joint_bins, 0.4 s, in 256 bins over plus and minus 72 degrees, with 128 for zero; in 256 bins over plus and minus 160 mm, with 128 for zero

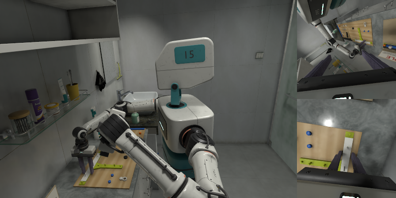R joints 87 15 -99 58 -87 81 -33, 586 -121 28, 0 0 -100, 97 -25 0, 40. L joints 107 76 -70 110 144 -72 28, 382 168 425, 16 -86 -48, 38 51 -77, 128. Torso joints 377. Base. Camera 296 804 765, -11 -94 -33, -99 13 -7

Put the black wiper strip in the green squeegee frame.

129 128 128 129 128 129 128 81 128 128 128 128 128 128 128 255 128 128 128 128
